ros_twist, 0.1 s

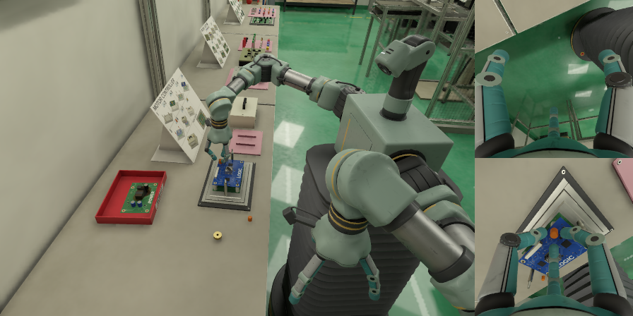R 499 -260 91, 0 -1 -100, -100 -2 0, 26, tips 0 -21 147, 18 10 146, -18 11 146. L 299 396 311, 0 0 -100, 0 -100 0, 142, tips 0 82 147, 71 -41 147, -71 -41 147. Base. Camera 492 703 823, -5 -79 -61, -100 5 1

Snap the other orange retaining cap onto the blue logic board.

right_twist: {linear: {x: -0.041, y: 0.102, z: 0.107}, angular: {x: 0.00, y: 0.00, z: -0.09}}
right_gripper: {position: 0.026}
right_thumb: {thumb_x: 0.000, thumb_y: 0.000, thumb_z: 0.000}
right_index: {index_x: 0.000, index_y: 0.000, index_z: 0.000}
right_middle: {middle_x: 0.000, middle_y: 0.000, middle_z: 0.000}
left_twist: {linear: {x: 0.000, y: 0.000, z: 0.000}, angular: {x: 0.00, y: 0.00, z: 0.00}}
left_gripper: {position: 0.142}
left_thumb: {thumb_x: 0.000, thumb_y: 0.000, thumb_z: 0.000}
left_index: {index_x: 0.000, index_y: 0.000, index_z: 0.000}
left_middle: {middle_x: 0.000, middle_y: 0.000, middle_z: 0.000}
cmd_vel: {linear: {x: 0.000, y: 0.000}, angular: {z: 0.00}}
